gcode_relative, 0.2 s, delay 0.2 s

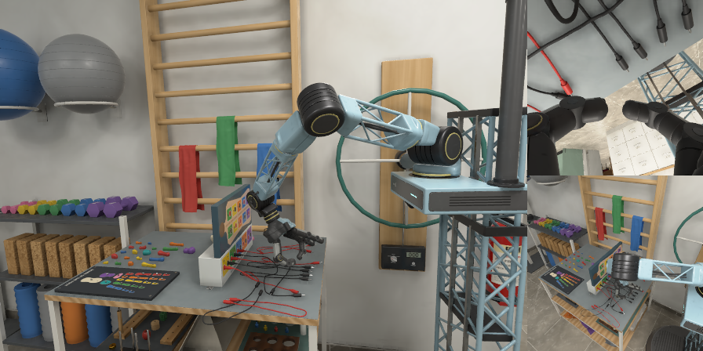R 548 20 887, -48 14 -86, -67 -70 26, 15, tips 0 -20 158, 30 124 157, 0 18 160, -30 125 157. Camera 542 1211 1394, 10 -98 -15, -99 -10 -4

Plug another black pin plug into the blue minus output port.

G91 G1 X7.0 Y12.2 Z-0.2 A0.8 B-0.8 C14.5 S15.1
